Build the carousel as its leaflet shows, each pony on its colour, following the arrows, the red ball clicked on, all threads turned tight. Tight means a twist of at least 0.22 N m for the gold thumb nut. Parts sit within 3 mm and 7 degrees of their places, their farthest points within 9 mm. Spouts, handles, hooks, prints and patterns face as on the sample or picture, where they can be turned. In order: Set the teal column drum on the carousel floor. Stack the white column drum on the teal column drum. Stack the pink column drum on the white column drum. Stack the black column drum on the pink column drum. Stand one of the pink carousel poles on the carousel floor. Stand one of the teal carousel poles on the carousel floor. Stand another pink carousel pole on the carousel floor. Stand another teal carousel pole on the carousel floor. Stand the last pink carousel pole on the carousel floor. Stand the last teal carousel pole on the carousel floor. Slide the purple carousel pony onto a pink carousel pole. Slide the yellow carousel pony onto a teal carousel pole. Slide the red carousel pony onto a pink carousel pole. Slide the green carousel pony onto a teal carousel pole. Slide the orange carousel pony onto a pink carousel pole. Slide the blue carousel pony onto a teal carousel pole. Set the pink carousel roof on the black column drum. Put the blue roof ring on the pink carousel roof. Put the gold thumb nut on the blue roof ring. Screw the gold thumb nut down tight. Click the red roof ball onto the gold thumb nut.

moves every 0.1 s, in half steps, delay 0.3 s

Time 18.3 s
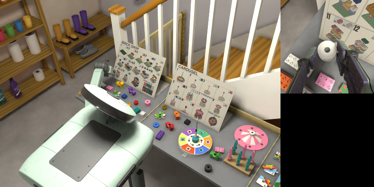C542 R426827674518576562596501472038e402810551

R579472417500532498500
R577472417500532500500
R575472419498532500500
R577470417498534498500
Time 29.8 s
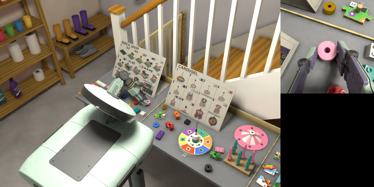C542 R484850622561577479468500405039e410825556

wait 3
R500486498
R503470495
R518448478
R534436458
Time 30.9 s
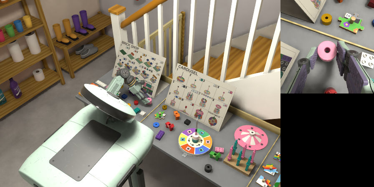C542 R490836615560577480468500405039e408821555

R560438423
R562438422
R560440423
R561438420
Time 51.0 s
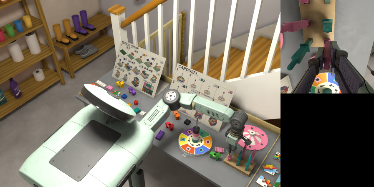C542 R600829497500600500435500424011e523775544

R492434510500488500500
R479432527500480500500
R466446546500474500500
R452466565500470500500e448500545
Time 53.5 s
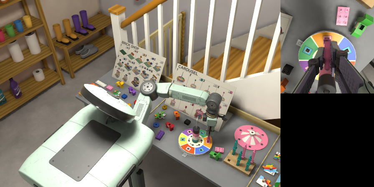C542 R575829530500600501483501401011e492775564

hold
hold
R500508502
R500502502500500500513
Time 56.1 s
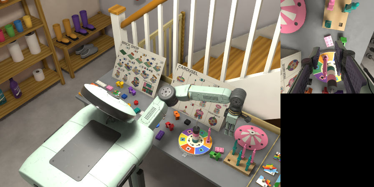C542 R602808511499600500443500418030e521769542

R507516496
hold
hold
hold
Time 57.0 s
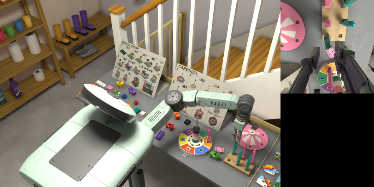C542 R608813507500600500436500423030e526773540

R500556500500500500492
R500540500
R500526500
R500512500
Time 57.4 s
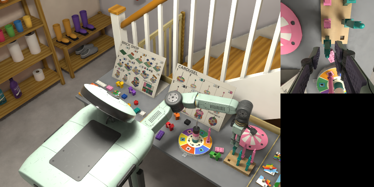C542 R608825507500600500436500423030e526778542

hold
hold
R500500500500500500478
hold
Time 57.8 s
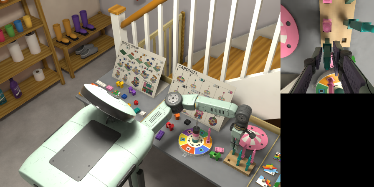C542 R608829507500600500436500423022e526780543

hold
hold
hold
hold
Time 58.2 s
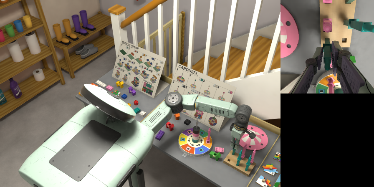C542 R608829507500600500436500423012e526780543

hold
hold
hold
hold
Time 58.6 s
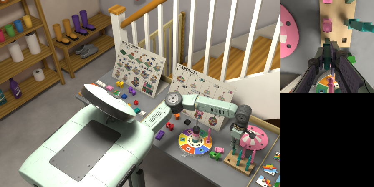C542 R608829507500600500436500423011e526780543

R500486500
R498470502
R496456511
R491450526
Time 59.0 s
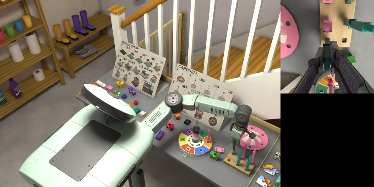C542 R608829507500600500436500423011e526779543

R483458558
R475468587
R465484601
R456492603
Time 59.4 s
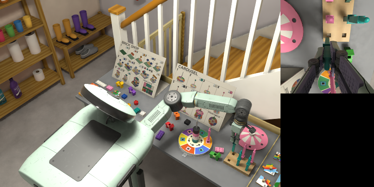C542 R606819513500600500436500423011e523775544

R439496592
R423494581
R408494561
R398496549
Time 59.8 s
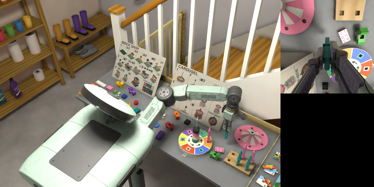C542 R597817534500600500436500423011e511774554

R400506539
R412518528
R440528518
R473528508
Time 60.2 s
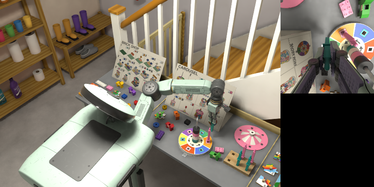C542 R577816545501600501436501423011e491774564

R492518502
hold
hold
hold
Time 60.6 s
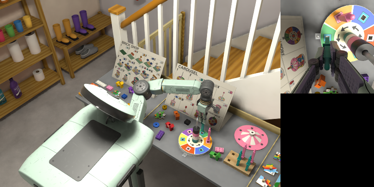C542 R569821548500600500436500423011e482776567

R502510500500498500500
R502518500
R500526500
R500528500
R500528502
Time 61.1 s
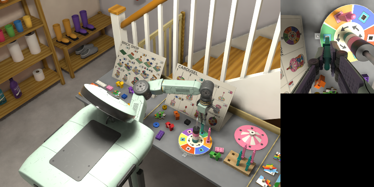C542 R569823548500600500436500423011e482777568

R500526500e497520507
R500524500
R500522500
hold
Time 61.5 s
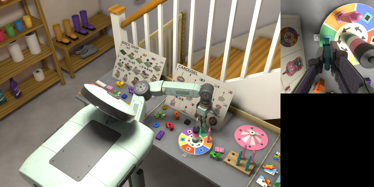C542 R569828548500600500436500423011e482780569

R500514500500500500500
hold
hold
R500508500
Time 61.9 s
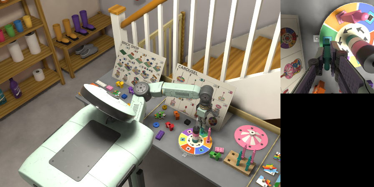C542 R569830548501600501436501423011e482781569

R500504500498500500513
R500502500
hold
hold
hold
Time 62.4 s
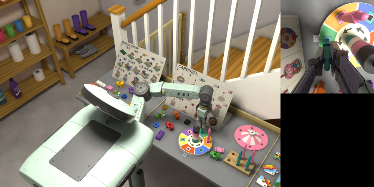C542 R569830547500600500436500423017e482781569

hold
R500488502
R500472500
R500446500
R502426498
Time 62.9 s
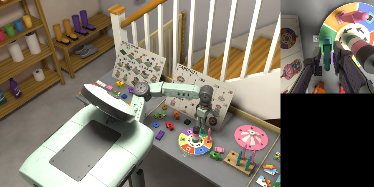C542 R569829548500600500436500423024e482781569

R509422492
R518434480500500500506
R539448461
R558462443
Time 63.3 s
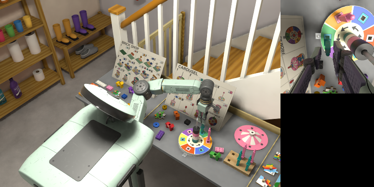C542 R570814547501600500436500423024e483774567

R570474431
R575484426500502502500
R576492423
R578496421
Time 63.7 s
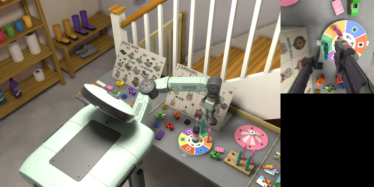C542 R580807536500600500436500423030e496769560

R578500421
R577504425
R578508423
R579510425
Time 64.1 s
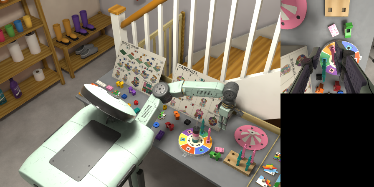C542 R596806520499600500436499423030e514768548

R572516430
R563522438
R543528459
R522524479
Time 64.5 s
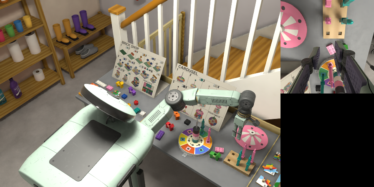C542 R612807505499600500436499423030e530770533

R509516494
hold
hold
hold
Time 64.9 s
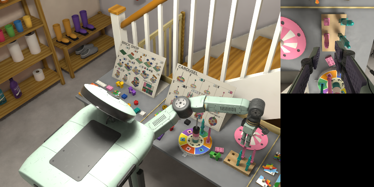C542 R618812499499600500436500423030e535773526

R498510500
R500522502
R500542502500502500500
R500556502
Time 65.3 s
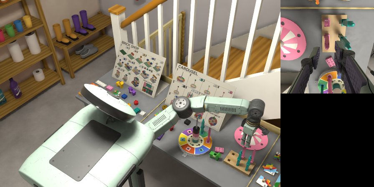C542 R618813499500600500436500423030e535773527

R500562500
R500556502500500500492
R500540500
R500526500
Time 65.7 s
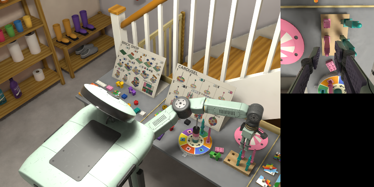C542 R618823499500600500435500424030e535777530

R500512500
hold
hold
R500500500500500500478
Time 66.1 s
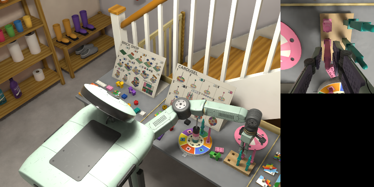C542 R618829499500600500435500424022e535780532

hold
hold
hold
hold
hold
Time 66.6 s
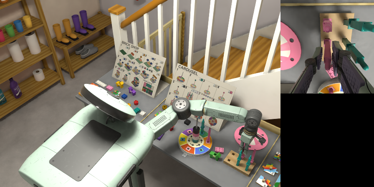C542 R618829499500600500435500424013e535780532

hold
hold
hold
hold
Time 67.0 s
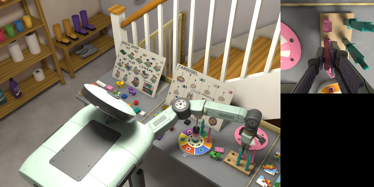C542 R618829499500600500435500424011e535780532

R500486500
R498470500
R492448502
R484436503
R463434510
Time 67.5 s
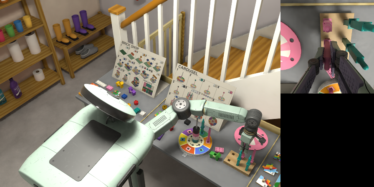C542 R618828499500600500435500424011e535779531

R438444517
R415458525
R400468528
R392482530
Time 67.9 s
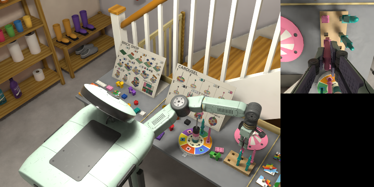C542 R611814501500600500435501424011e529772535

R389490529
R390496530
R390500530
R388504531
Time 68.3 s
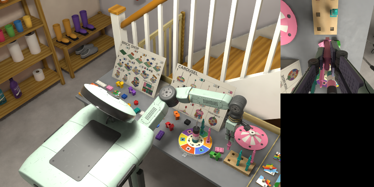C542 R592809506501600501435501424011e512767550

R388508531
R390514530
R396524529
R407538525
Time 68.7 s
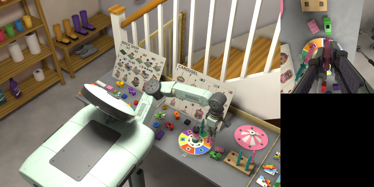C542 R569809512501600501435501424011e492767561

R430546518e436534525
R457546511e463532518
R481536506
R494520501
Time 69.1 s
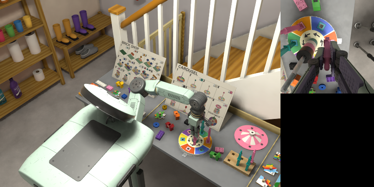C542 R549815518501600501435501424011e474772568

hold
hold
hold
R500506500500498500500
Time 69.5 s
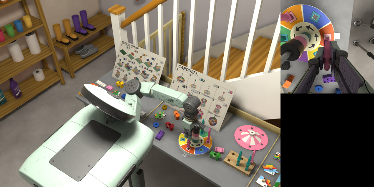C542 R545822519500600500435500424011e472775569

R500516500502496498500
R500524500
R500526500500498500500
R500528500
R500528500
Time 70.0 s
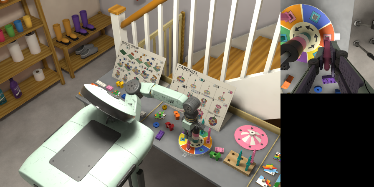C542 R545824519501600501436501423011e471776569

R500526500
R500522502
hold
R500514502
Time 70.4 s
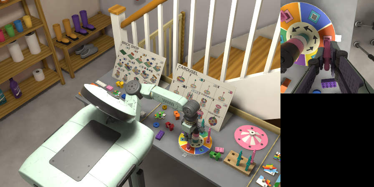C542 R545829519500600501437501422011e471778570

hold
R500514500
R500512500
R500508500
R500502502500500500513
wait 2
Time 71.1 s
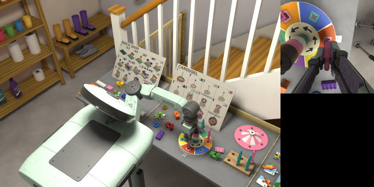C542 R545830519500600501437501422011e471778570

hold
R500498498
hold
hold
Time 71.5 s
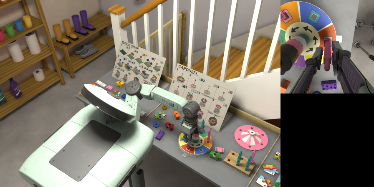C542 R545830519500600501437501422024e471778570

hold
R500488500
R500470500
R500446500
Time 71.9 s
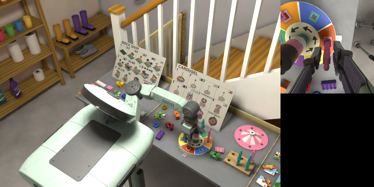C542 R545829519500600501437501422024e471778570

R502432500
R509434496
R522446489
R551460478
